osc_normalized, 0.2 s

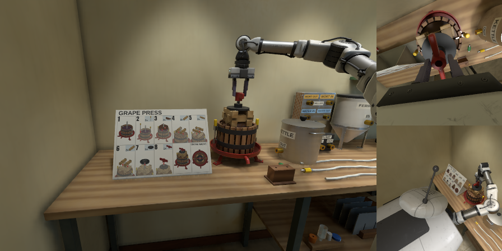R 763 154 338, 1 0 -100, -11 -99 0, 42. Base. Camera -55 523 407, 96 -14 -26, -14 -99 1

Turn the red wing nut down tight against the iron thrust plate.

[0.000, 0.005, 0.067, 0.000, 0.000, 0.000, 0.12, 0.000, 0.000, 0.000]
